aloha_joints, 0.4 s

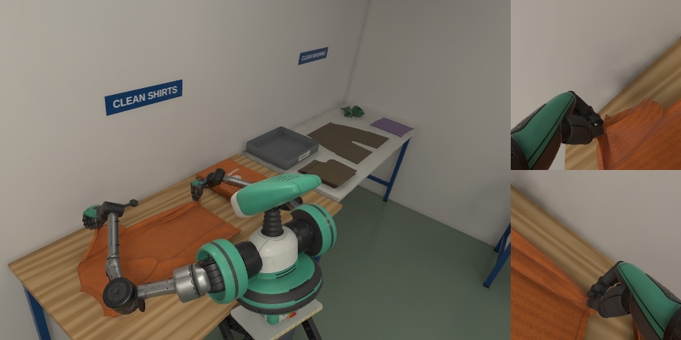R joints 86 25 -73 67 -127 55 -148, 725 -84 858, 10 5 -99, 97 24 11, 0, tips 15 38 125, 22 51 126, 6 49 126, -12 47 122, -28 49 109. L joints 60 61 -33 94 44 -68 28, 647 411 940, 19 12 -97, -97 -15 -21, 0, tips 15 -41 125, 21 -54 127, 2 -50 127, -13 -47 122, -28 -49 109. Torso joints 181. Base. Camera -589 691 1964, 65 -57 -51, -60 -79 11
[1.053, 1.057, -0.574, 1.638, 0.763, -1.192, 0.491, 0.00, 0.015, -0.041, 0.125, 0.021, -0.054, 0.127, 0.002, -0.050, 0.127, -0.013, -0.047, 0.122, -0.028, -0.049, 0.109, 1.504, 0.435, -1.270, 1.171, -2.220, 0.963, -2.587, 0.00, 0.015, 0.038, 0.125, 0.022, 0.051, 0.126, 0.006, 0.049, 0.126, -0.012, 0.047, 0.122, -0.028, 0.049, 0.109, 0.181, 0.000, 0.000, 0.000]

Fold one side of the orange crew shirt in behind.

[0.877, 1.240, -0.501, 1.913, 0.691, -1.143, 0.740, 0.01, 0.019, -0.075, 0.108, 0.019, -0.033, 0.117, 0.005, -0.038, 0.120, -0.013, -0.047, 0.122, -0.028, -0.050, 0.109, 1.455, 0.541, -1.266, 1.346, -2.326, 0.890, -2.472, 0.00, 0.019, 0.072, 0.108, 0.019, 0.031, 0.116, 0.005, 0.040, 0.121, -0.012, 0.048, 0.122, -0.028, 0.050, 0.109, 0.181, 0.000, 0.000, 0.000]
